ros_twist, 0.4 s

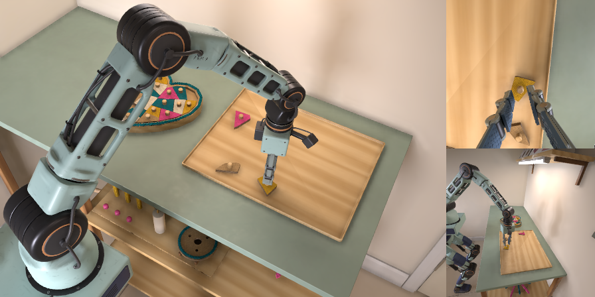R 507 -228 64, -1 0 -100, -95 -31 1, 27. Base. Camera -189 -450 974, 58 30 -75, 50 -87 4

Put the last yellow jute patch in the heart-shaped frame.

twist: {linear: {x: 0.001, y: 0.003, z: -0.042}, angular: {x: 0.00, y: 0.00, z: 0.00}}
gripper: {position: 0.027}
cmd_vel: {linear: {x: 0.000, y: 0.000}, angular: {z: 0.000}}
